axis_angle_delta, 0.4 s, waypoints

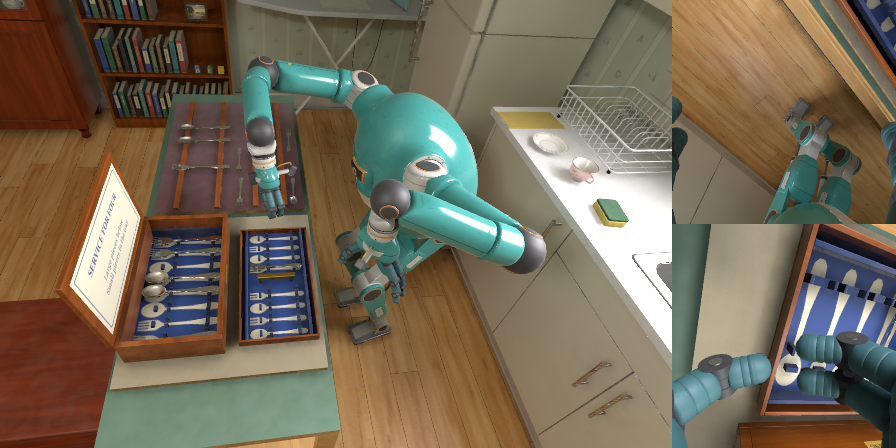R 464 107 83, -5 29 -96, -14 95 29, 15, tips 0 -17 129, 12 15 131, -12 15 130. L 319 440 185, -1 0 -100, 57 -82 0, 126, tips 0 75 145, 12 -74 147, -12 -74 147. Base. Camera 629 894 914, -29 -62 -73, -94 32 10

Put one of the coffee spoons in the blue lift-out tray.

right position: -1.2 -14.6 0.1; rotation: -0.23 -0.09 0.97 27.1; thumb: 0.0 0.0 0.0; index: 0.0 0.0 0.0; middle: 0.0 0.0 0.0
left position: 0.0 0.0 0.1
base: 0.0 0.0 0.0
